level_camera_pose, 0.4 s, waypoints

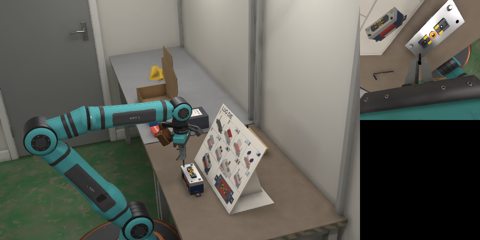R -50 993 1595, 0 100 0, -26 0 -97, 8. Base. Camera 1108, -3 46 89, 100 6 0
R487748649500600500474500403008 B500500500

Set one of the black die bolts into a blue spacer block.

R487751649500600500474500403000
